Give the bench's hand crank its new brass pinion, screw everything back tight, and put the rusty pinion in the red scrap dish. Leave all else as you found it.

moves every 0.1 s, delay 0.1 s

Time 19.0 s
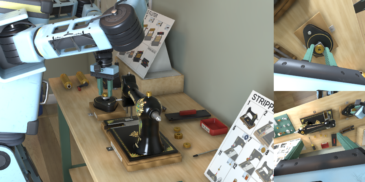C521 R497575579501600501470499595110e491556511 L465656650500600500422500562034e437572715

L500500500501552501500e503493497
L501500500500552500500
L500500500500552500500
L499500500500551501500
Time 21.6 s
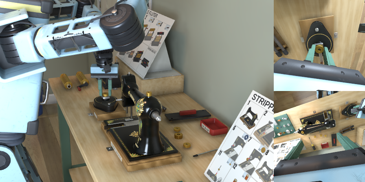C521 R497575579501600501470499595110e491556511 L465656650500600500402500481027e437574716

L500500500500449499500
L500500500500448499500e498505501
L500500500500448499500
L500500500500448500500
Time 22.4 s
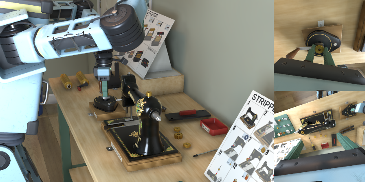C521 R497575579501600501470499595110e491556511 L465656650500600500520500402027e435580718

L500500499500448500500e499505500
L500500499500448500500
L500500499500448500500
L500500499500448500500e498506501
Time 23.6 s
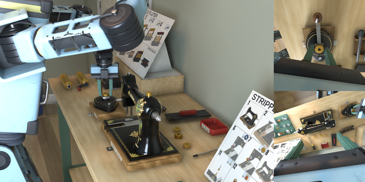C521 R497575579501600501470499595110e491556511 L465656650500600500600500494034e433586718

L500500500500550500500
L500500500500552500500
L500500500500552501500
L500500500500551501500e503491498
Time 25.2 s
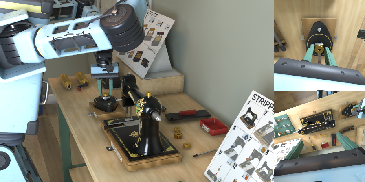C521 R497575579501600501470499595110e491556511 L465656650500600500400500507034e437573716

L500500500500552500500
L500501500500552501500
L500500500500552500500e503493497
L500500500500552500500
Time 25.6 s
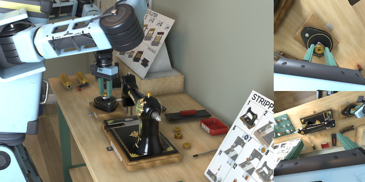C521 R497575579501600501470499595110e491556511 L465656650500600500435500576034e437571715

L500500500500552500500
L500499500500551500500
L499500500501552501500
L500500500501549500500e503493496
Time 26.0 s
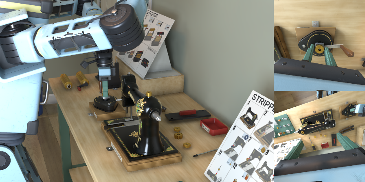C521 R497575579501600501470499595110e491556511 L465656650500600500509500600034e438569714

L501500500500530500500
hold
hold
L499500500500500500466
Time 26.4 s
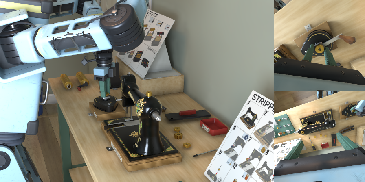C521 R497575579501600501470499595110e491556511 L465656650500600500535500594034e439568714

hold
hold
hold
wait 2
L500500499500478500500
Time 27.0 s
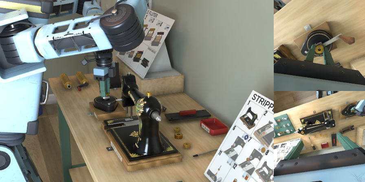C521 R497575579501600501470499595110e491556511 L465656650500600500535500594027e438568714

L500500499500456500500
L500500499500448500500e499504502
L500500499500447500500
L500500499500448499500
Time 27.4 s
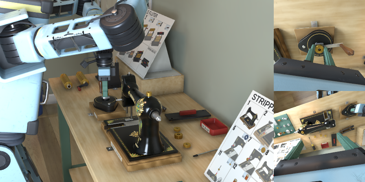C521 R497575579501600501470499595110e491556511 L465656650500600500474500597027e438570714

L500500499500448499500e498504502
L500500499499447499500
L500500499499448500500
L500500499499449500500e499505502
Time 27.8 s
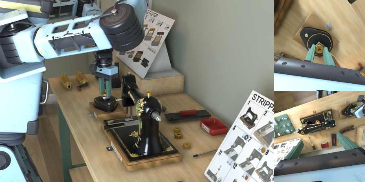C521 R497575579501600501470499595110e491555511 L465656650500600500413500549027e437572715

L500500499500448499500
L500500499500448499500
L500500499499449499500e498505503
L500500500499448499500
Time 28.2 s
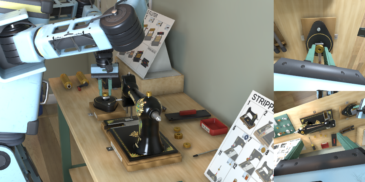C521 R497575579501600501470499595110e491556511 L465656650500600500404500472027e437574716

L500500500500448499500
L500500500500448499500
L500500499500448499500e498504501
L500500499500448500500
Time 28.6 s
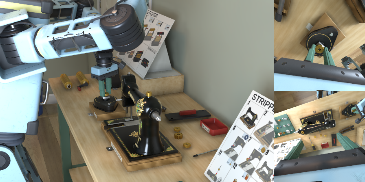C521 R497575579501600501470499595110e491556511 L465656650500600500453500412027e436577717

L500500499500449500500
L500500500500449500500
L500500500500449500500e499505501
L500500500500448500500
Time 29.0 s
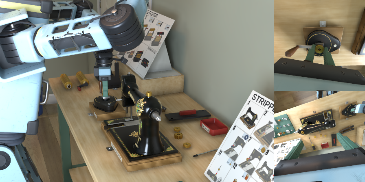C521 R497575579501600501470499595110e491556511 L465656650500600500529500404027e435580718

L500500499500448500500
L500500499500448499500e499506500
L500500499500448499500
L500500499500449500500
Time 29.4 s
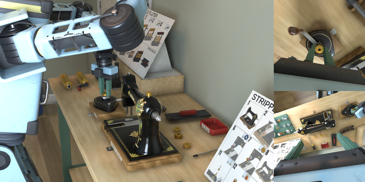C521 R497575579501600501470499595110e491556511 L465656650500600500589500454027e434583718

L500500500500452500510e498506501
L500500499500471500507
L500500499500490500500
hold
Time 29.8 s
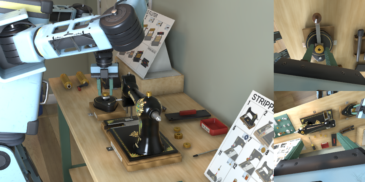C521 R497575579501600501470499595110e491556511 L465656650500600500600500508034e434585718

L500500501499504500500
L500500501500522500500
L500500500500541500500
L500500499500550500500e503491499
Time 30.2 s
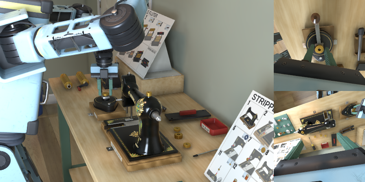C521 R497575579501600501470499595110e491556511 L465656650500600500599500485034e434584718

L500500500500552500500
L500499500500552500500
L500500500500552501500
L500500500500552500500e503491498
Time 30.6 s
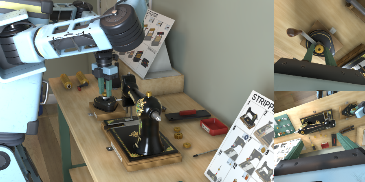C521 R497575579501600501470499595110e491556511 L465656650500600500559500419034e435581718

L500500500500552500500
L500500500500551500500
L500500500500551500500
L500500500500552500500e502492497
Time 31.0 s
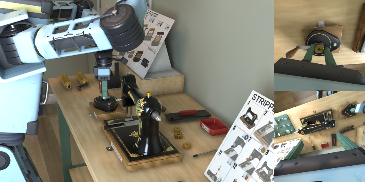C521 R497575579501600501470499595110e491556511 L465656650500600500484500401034e436578717

L500500500500552500500
L500500500500551500500
L499501500501552501500
L500500500501552500500e503492497
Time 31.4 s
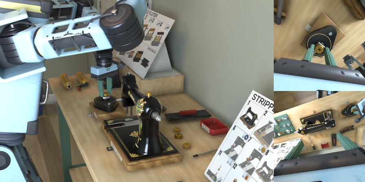C521 R497575579501600501470499595110e491556511 L465656650500600500418500442034e436575716

L500500500500551500500
L500499500500552501500
L500500500500552501500
L501500500500552500500e502493498
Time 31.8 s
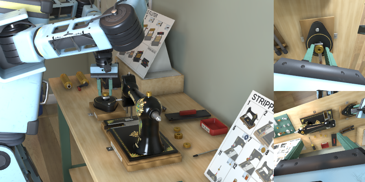C521 R497575579501600501470499595110e491556511 L465656650500600500402500518034e437573715

L500500500500551500500
L500500500500551501500
L500500500500552501500
L500500500500552500500e501493498
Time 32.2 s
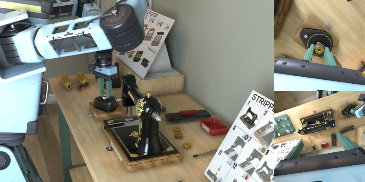C521 R497575579501600501470499595110e491556511 L465656650500600500443500582034e438570715

L500500500500552500500
L500500500500551500500
L500500500500548500500
L500499500500530500500
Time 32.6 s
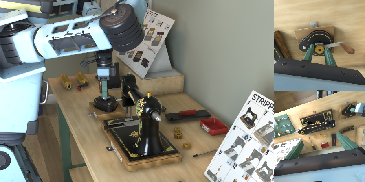C521 R497575579501600501470499595110e491556511 L465656650500600500518500598034e438568714

L500500500500510500500
hold
L500500500500500500466
hold
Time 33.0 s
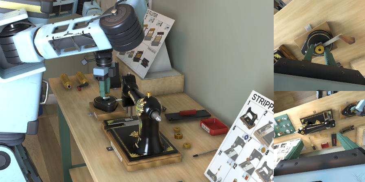C521 R497575579501600501470499595110e491556511 L465656650500600500535500594034e438568714

hold
hold
hold
hold
L500500499500478500500e501499499
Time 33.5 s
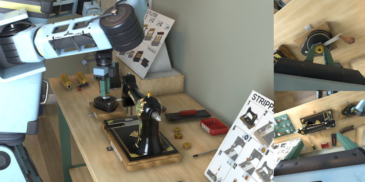C521 R497575579501600501470499595110e491556511 L465656650500600500535500594027e438568714

L500500499500456500500
L500500499500448500500
L500500499500447500500e499504502
L500500499500448500500
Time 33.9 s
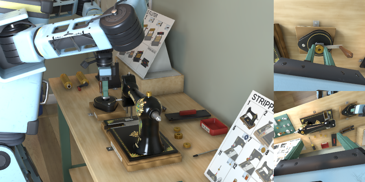C521 R497575579501600501470499595110e491556511 L465656650500600500465500593027e438569714

L500500499500448500500
L500500499500448499500e498505502
L500500499500448499500
L500500499499448500500e499504502
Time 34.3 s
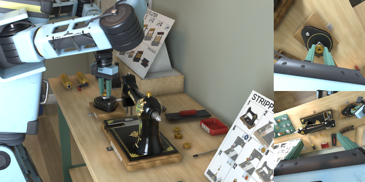C521 R497575579501600501470499595110e491555511 L465656650500600501408500540027e437572715

L500500499499448499500
L500500499500448499500
L500499499500449499500
L500500499500449499500e498504502
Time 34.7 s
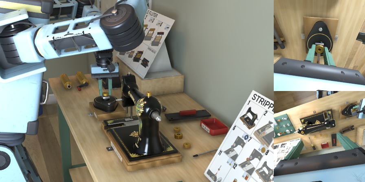C521 R497575579501600501470499595110e491556511 L465656650500600500407500463027e437575716

L500500500500448499500
L500500500500448499500
L500500500500448499500e498506502
L500500499500448499500
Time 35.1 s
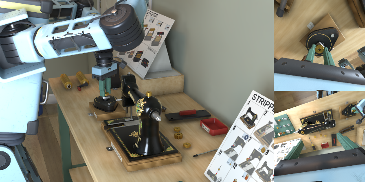C521 R497575579501600501470499595110e491556511 L465656650500600500461500408027e436577717

L500500499500448499500
L500500499500448500500e499505501
L500499500500449500500
L500500500500449500500
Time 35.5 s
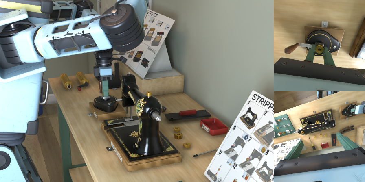C521 R497575579501600501470499595110e491556511 L465656650500600500539500408027e435580717

L500500499500448500500e498506501
L500500499500448499500
L500500499500449499500
L500500499499448500500e498507502
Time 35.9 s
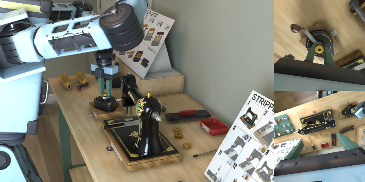C521 R497575579501600501470499595110e491555511 L465656650500600501593500463027e434583718

L500500499499451499510
L500500499500470499507
hold
L500500500
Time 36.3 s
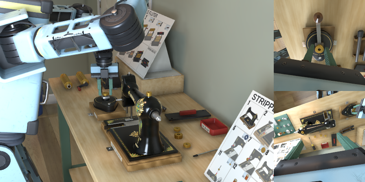C521 R497575579501600501470499595110e491556511 L465656650500600500600500509034e434585718

L500500500500504500500
L500500500500522500500
L500500500500542501500
L500500500500550501500e502491499
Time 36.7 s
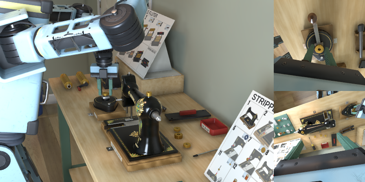C521 R497575579501600501470499595110e491556511 L465656650500600500597500475034e434584718

L500500500500551500500
L500499500500551500500
L499501501500551500500e502492499
L500500500500552500500
